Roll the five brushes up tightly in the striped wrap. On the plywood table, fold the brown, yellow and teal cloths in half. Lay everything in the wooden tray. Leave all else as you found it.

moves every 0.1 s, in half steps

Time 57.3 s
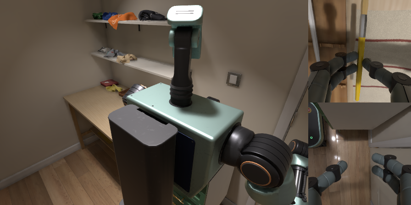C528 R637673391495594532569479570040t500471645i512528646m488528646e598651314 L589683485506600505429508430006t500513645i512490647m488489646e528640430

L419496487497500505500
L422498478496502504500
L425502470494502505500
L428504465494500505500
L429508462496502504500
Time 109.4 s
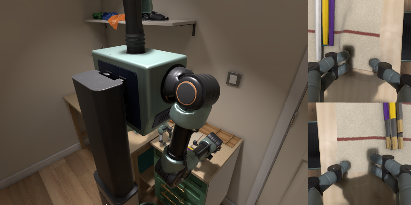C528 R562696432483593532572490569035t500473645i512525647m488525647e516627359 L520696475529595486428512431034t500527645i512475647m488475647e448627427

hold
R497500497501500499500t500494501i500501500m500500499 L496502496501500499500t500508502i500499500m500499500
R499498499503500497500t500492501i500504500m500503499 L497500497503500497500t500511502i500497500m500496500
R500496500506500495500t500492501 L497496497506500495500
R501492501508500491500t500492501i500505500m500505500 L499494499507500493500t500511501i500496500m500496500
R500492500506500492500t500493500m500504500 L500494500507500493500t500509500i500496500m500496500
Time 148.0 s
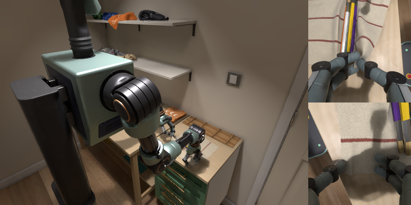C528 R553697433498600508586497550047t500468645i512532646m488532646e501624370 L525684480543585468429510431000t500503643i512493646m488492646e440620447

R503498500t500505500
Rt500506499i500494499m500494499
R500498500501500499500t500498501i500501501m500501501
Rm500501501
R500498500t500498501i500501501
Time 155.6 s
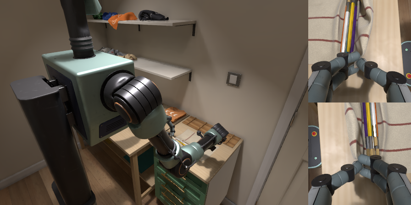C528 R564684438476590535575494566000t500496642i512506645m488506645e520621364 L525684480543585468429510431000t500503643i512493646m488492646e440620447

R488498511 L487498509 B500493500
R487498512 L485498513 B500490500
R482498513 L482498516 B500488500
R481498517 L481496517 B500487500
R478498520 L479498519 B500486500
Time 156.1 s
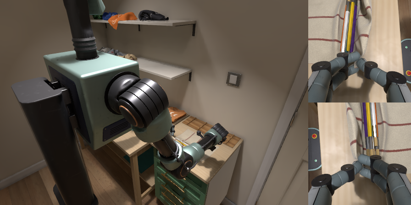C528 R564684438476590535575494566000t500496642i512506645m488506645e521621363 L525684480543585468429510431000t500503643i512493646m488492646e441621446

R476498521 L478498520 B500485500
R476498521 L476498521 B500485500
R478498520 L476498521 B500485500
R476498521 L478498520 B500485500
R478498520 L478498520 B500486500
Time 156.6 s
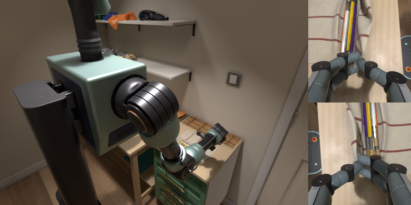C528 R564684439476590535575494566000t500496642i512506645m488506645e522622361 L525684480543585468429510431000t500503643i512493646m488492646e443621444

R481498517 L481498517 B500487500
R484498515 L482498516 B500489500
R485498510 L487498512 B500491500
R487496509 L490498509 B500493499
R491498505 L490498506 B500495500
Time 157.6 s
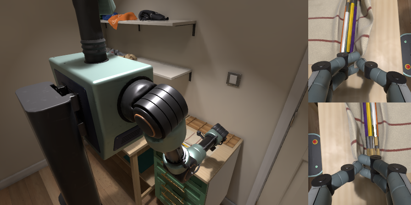C528 R564684438476590535575494566000t500496642i512506645m488506645e524622360 L525684479543585468429510431000t500503643i512493646m488492646e444621442

R491500490 L491498490 B506500500
R488498487 L487498488 B508500500
R485498486 L485498486 B510500500
R483498483 L483498483 B511500500
R483498483 L481498482 B512500500
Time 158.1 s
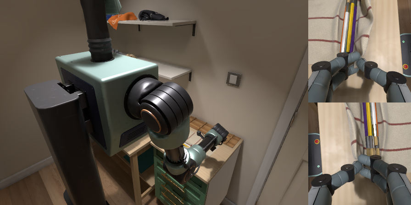C528 R564684438476590535575494566000t500496642i512506645m488506645e523623360 L525684479543585468429510431000t500503643i512493646m488492646e444623442

R480498480 L480498480 B513500500
R479498479 L479498479 B514500500
R477498477 L477500477 B514500500
R477498477 L477500477 B515500500
R476498476 L476498476 B516500500
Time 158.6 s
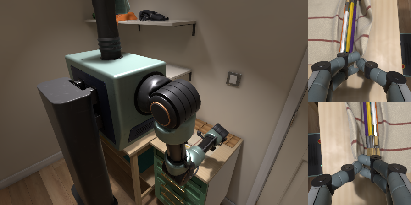C528 R564684438476590535575494566000t500496642i512506645m488506645e522626360 L525684479543585468429510431000t500503643i512493646m488492646e443626442

R476500476 L476498476 B516500500
R474500477 L476498476 B516500500
R476498476 L476498476 B517500500
R476498476 L476498476 B517500500
R475500474 L476498473 B516500500
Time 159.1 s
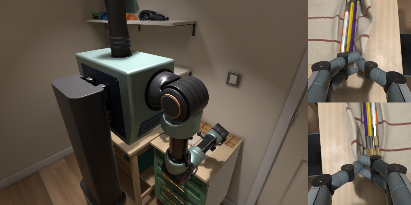C528 R564684438476590535575494566000t500496642i512506645m488506645e522627361 L525684479543585468429510431000t500503643i512493646m488492646e443628442

R476500476 L477498475 B515500500
R477498477 L476498476 B515500500
R479496479 L479498479 B515500500
R480498480 L481500482 B514500500
R481498482 L481498482 B513500500
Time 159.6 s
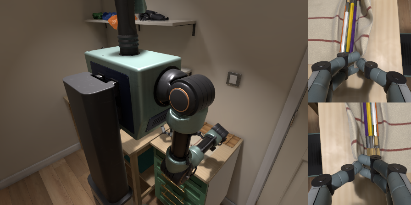C528 R564684438476590535575494566000t500496642i512506645m488506645e521628362 L525684479543585468429510431000t500503643i512493646m488492646e443628442

R483500483 L483498483 B511500500
R483498483 L484498482 B510500500
R487498485 L485498484 B509500500
R489498488 L489498488 B507500500
R491498490 L492498491 B506500500
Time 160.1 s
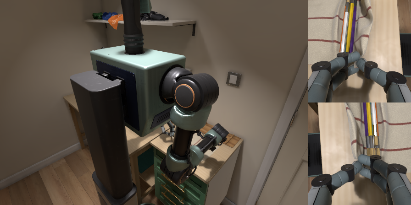C528 R564684438476590535575494566000t500496642i512506645m488506645e521628362 L525684479543585468429510431000t500503643i512493646m488492646e443628442

R492498494 L493498493 B504500500
B503500500
R496500496 L497498497
hold
hold
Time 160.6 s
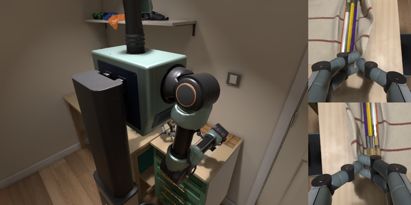C528 R564684438476590535575494566000t500496642i512506645m488506645e521628362 L525684479543585468429510431000t500503643i512493646m488492646e443628442

hold
hold
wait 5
R500496500 L500496500501500501500
R504494502500498500500 L503494503
R508492503499496499500 L504490507502500506500
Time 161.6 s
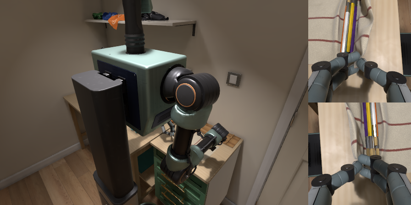C528 R564683438476590535574494567000t500496642i512506645m488506645e521628363 L525684480542585469429510431000t500503643i512493646m488492646e444628443

R512490505497496500500 L505490512504500507500
R514490509496496501500 L509490513502500509500
R516492509496498501500 L510492515502500509500
R515496511496498501500 L510494515501500510500
R515498511494500502500 L509498513501500510500
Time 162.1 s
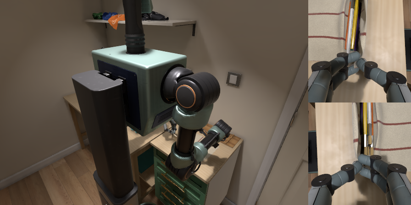C528 R568682440474591531572497569000t500496642i512506645m488506645e526628367 L528682484535589470428505431000t500503643i512493646m488492646e450628445

R516498512493500504500 L511498512500500508500
R515498511493500504500 L512500513498500510500
R515498511494500505500 L512500513498500510500
R515502511494500505500 L512500513497500508500
R513504512494500505500 L511502512497500508500
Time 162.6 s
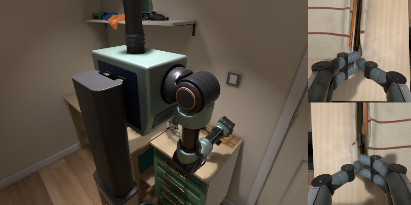C528 R573682444470592525572505569000t500496642i512506645m488506645e534627373 L531682488527591468428498431000t500503643i512493646m488492646e458627450

R512504511494500505500 L511504512498500507500
R511506509496500504500 L511508512498500507500
R509508508496500504500 L509508510498500507500
R508508506 L507506507498500504500
R505504503499500501500 L504504504
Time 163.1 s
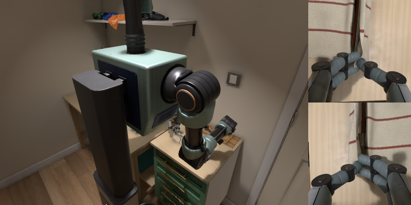C528 R576685447466592521572511569000t500496642i512506645m488506645e540626378 L534685491522592466428492431000t500503643i512492646m488492646e464626455

L501500501499500501500
R499498499
hold
hold
R500500500499500501500 L500500500500502500500
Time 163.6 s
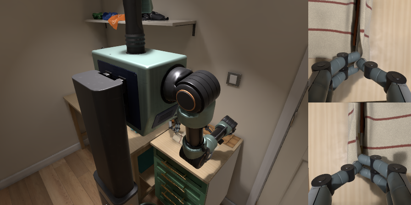C528 R576685447466592521572511569000t500496642i512506645m488506645e540625378 L534685491521591465428491431000t500503643i512492646m488492646e465626456

R501502501499502501500 L501502501
R505504503497502503500 L504504504500502503500
R507506505496504504500 L507506505500504503500
R508508506496504504500 L508508506500504503500
R507510505496502504500 L508510506498502504500
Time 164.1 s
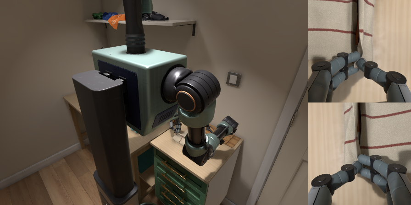C528 R578687449463591518573517566000t500496642i512506645m488506645e544624380 L536687492518592464426488433000t500503643i512492646m488492646e468624458

R507510505497502503500 L508510506
R505510503497502503500 L505510506500502503500
R505510503497500503500 L505510506498502504500
R505510503 L507510505
R505510503497500500500 L507510505500500503500
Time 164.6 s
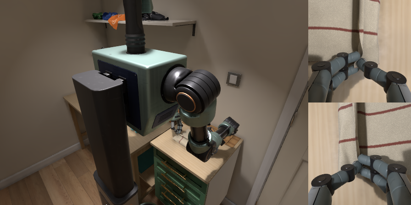C528 R579691450461591516573520565000t500496642i512506645m488506645e548622384 L538691494515592462426485435000t500503643i512492646m488492646e472622462

R504512502497500500500 L505510503500500503500
R503512500497500500500 L505512503500500503500
R501512499497500500500 L501514501500500503500
R501512499499500501500 L501512501500500503500
R499512499499500501500 L501510501500500503500
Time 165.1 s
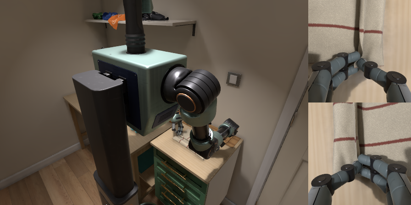C528 R580694450461591513573522565000t500496642i512506645m488506645e550621386 L539694495512592462426482435000t500503643i512492646m488492646e476620465

R500510497499500501500 L500510500
L500506500501500501500
R500500497
L499498499
R499498499
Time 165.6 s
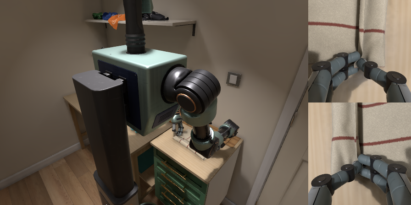C528 R580696450460591513573523565000t500496642i512506645m488506645e552620386 L540696495511592462427482435000t500503643i512492646m488492646e477620465

hold
hold
R501498501501500499500 L500496500501500499500
R503496503503500497500t500515492i500487494m500488494 L503496503503500497500t500495498i500506498m500505498
R503494503503500497500t500503498i500497498m500497498 L504496504503500497500t500503500i500500499m500500499
R504494504503500497500t500492502i500506501m500505501 L504494504503500497500t500508502i500496501m500496501
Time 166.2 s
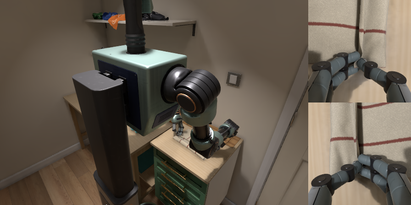C528 R581695451461591514573521565000t500496643i512506645m488506645e551621386 L540696496512592463426484434000t500504643i512492646m488492646e477620465

R505494506504500496500t500486503i500511502m500511502 L505494506504500496500t500514502i500491501m500491501
R504494504504500496500i500509502m500509502 L504494504504500496500t500510502i500494501m500494501
R501494501503500497500t500488502i500510501m500510501 L503492503503500497500t500511501i500491501m500491501
R501492501503500497500t500495500i500504500m500504500 L503490500503500497500t500504500i500496500m500496500
R501486501504500496500t500495500i500505500m500505500 L501486499504500496500t500505500i500494500m500494500
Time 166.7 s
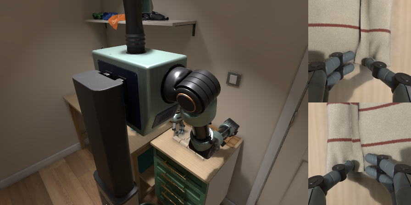C528 R582694452464592517574517565019t500481646i512517647m488517647e551621386 L542694497514593466426487434018t500518646i512484647m488484647e476620464

R499480499i500504500m500504500 L499482499i500497500m500497500
R496474496503500497500t500497500i500504500m500504500 L496476496502500496500t500504500i500496500m500496500
R496472496503500497500t500497500i500504500m500504500 L496472496503500495500t500503500i500497500m500496500
R494478500504500499500 L498478494503500495500t500503500i500497500
R491486502506500500500t500496500i500504500m500504500 L502484493500500494500t500503500i500496500m500497500
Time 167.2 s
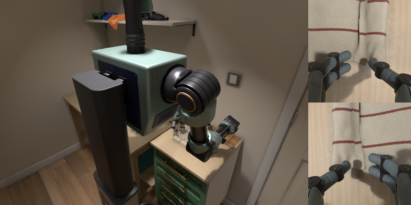C528 R582689452466592520574513566030t500476645i512523647m488523647e547623383 L542689497519593469426493433029t500523646i512478647m488477647e473622461

R490488506511502501500 L508486488501502489500t500504500i500496500m500496500
R485484510515502502500t500496500i500504500m500504500 L509484484502502485500
R482486510518502502500t500496500i500504500m500504500 L510486478501502483500t500504500i500496500m500495500
R481490509518502502500t500496500i500504500m500504500 L510490478499502484500t500503500
R478496509517502501500t500496500i500504500m500504500 L508494476498500486500t500505500i500495500m500495500
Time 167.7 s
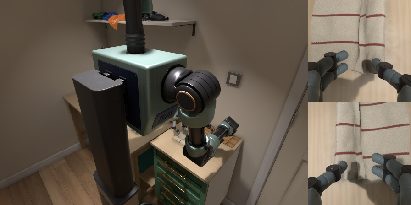C528 R578685455465588533575505566041t500470645i512528647m488528647e543625379 L545685493530590470424503435039t500529646i512473647m488472647e469624456

R477498507517502498500t500496500i500504500m500504500 L506498476496500487500t500503500m500497500
R472502501517502498500t500495500i500505500m500505500 L502502472499502487500t500506500i500494500m500495500
R468504497519502497500 L499504469499502487500t500503500i500497500m500497500
R462506494519502497500t500495500i500505500m500505500 L496506463498502489500t500506500i500494500m500494500
R461508492517500495500 L494508463498502491500t500503500i500497500m500497500
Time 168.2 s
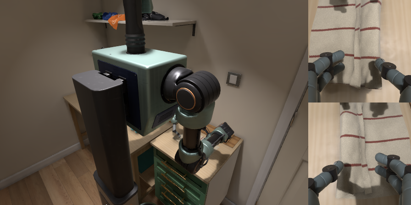C528 R570686456468582547576493564052t500464645i512534647m488534647e534627372 L546686485540586468424511435051t500535646i512467647m488467647e465626449

R469508493513500496500t500497500i500504500m500504500 L495510470498502494500t500504500i500495500m500496500
R482506495507500496500t500498500 L497508481499502496500
R492504497
hold
Lm500499500
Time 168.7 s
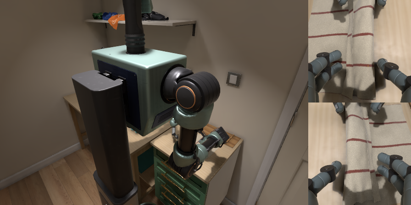C528 R566688455470579553576487564059t500461645i512537647m488537647e529628369 L545688480542584466424513436059t500538646i512462647m488463647e463627446

R499498499
Li500501500
R499500499 L497500497
R499502499501500499500i500499500 L497502497t500499500m500501500
R497506497503500497500t500504500i500497500m500497500 L497506497501500499500t500496499i500503499m500503499
R496510496503500497500t500503500 L497510497503500495500t500497500i500503500m500503500
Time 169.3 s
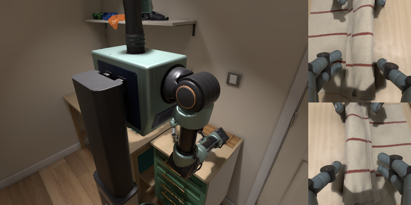C528 R566689455470579553576485564058t500462645i512537647m488537647e528628368 L545689480542584467424513437057t500537646i512463647m488463647e463627446

R496514496503500497500 L496514496t500497500i500503500
R496514496504500496500t500504500i500496500m500496500 L495516497503500497500t500498500i500503500m500503500
R496518498504500496500t500501500i500499500m500499500 L496518498503500497500t500497500m500502500
R497520497t500504499i500496499m500497499 L497518497503500497500t500496500i500503500m500503500
R499516499500500497500t500502500i500498500m500499500 L497514497503500497500t500499500i500501500m500501500
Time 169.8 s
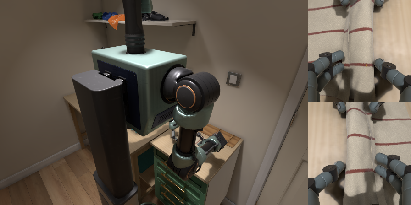C528 R565694455472578556575481563050t500466645i512533647m488533646e528628367 L544694480545584469424517437049t500533645i512467647m488467647e461627445

R499510499500500497500t500504499i500496499m500496499 L497510497i500501500m500501500
Rt500501500i500499500m500499500
Rt500499500i500501500
Rt500498501 L500498500
hold
Rt500500501i500499500 Lt500499500
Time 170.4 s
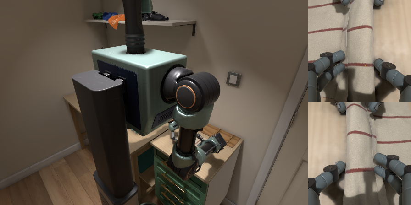C528 R565695455473579556575481563048t500467646i512532646m488531646e527628367 L544695480546584469424518437048t500533645i512468647m488468647e461627445

R499498499501500499500t500501500i500499500 L499498499501500499500i500501500m500501500
Ri500500501 Lt500498500i500502500m500503500
R497498497503500497500t500504499i500497500m500497500 L497498497502500496500t500497500i500503500
R499498499504500496500t500503500 L499498499503500495500t500497500i500503500m500503500
R499498499504500496500m500499500 L499498499504500496500
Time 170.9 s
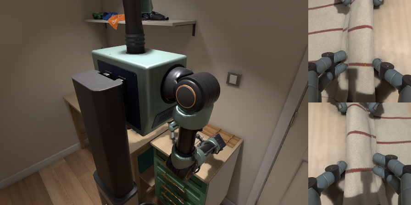C528 R565695454475578558574477563042t500470645i512529647m488529646e526628366 L544695480548583471425521437042t500530645i512471647m488471647e460628444

R499498499504500496500t500504499i500497499m500498500 L499498499504500496500t500496499i500503499m500503499
R499498499504500496500t500501500i500499500m500500501 Lt500496499i500504499m500504499
Rt500504499i500497500m500497500 L499500499502500496500t500497500i500503500m500503500
R497500500500500497500i500497500 L499498499t500499500i500501500m500501500
Rt500504499m500497499 Lt500498500i500502500m500501500
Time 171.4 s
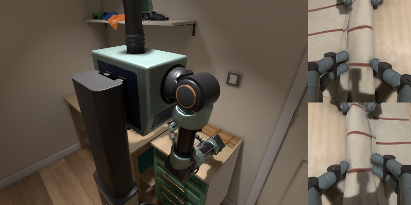C528 R565695455477577559574474562036t500474645i512527646m488528646e525628365 L544695480550582472426525438035t500526645i512474646m488474646e458628443

R499498499t500503500i500497500m500497500 Lt500500501i500500501m500500501
R499496499500500503500 L499498499498500504500t500497500i500502500m500502500
R501496499495500507500t500502500i500498500m500498500 L500496500495500507500t500499500
R503496500492500509500t500503500i500497500m500497500 L503496500494500508500t500498500
R501498501492500509500 L501498501492500509500t500496499i500503499m500503499
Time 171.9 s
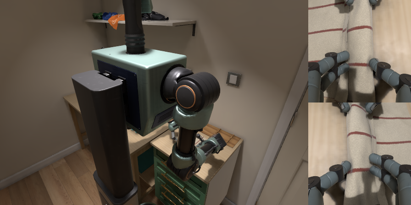C528 R565695455473578556575480563028t500478644i512523646m488524646e527628366 L544695480546583469424518437031t500524645i512476646m488476646e460627444

R501498501492500509500m500497500 L501496501491500511500t500499500i500501500m500501500
R501496501492500509500t500502500i500498500m500497500 L501496501491500511500t500497499i500503500m500502500
R501496501492500509500m500498500 L501496501492500509500t500502501i500500501m500500501
R503496500491500508500 L501496501492500509500
R503496500490500509500 L501496501492500509500t500501500
